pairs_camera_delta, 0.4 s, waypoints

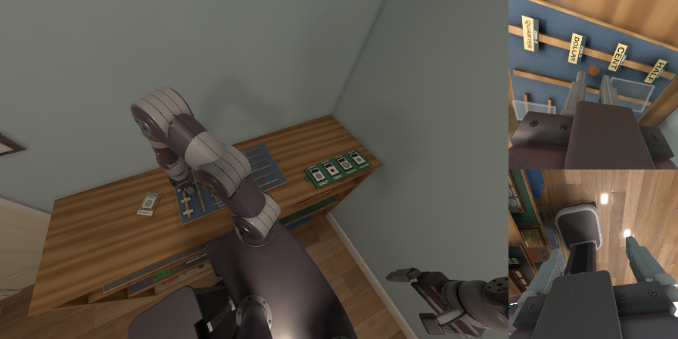R 401 326 433, 0 55 83, 52 71 -47, 94. L -292 85 768, 0 55 84, -50 -73 47, 24. Base. Head 59 56. Camera 733, 0 -55 -83

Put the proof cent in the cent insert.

R: position x=+0 y=+0 z=+0 | L: position x=+2 y=+13 z=+19 rotation rx=-0.5 ry=+0.2 rz=-0.7 | head pan=-0.1 tilt=+0.0
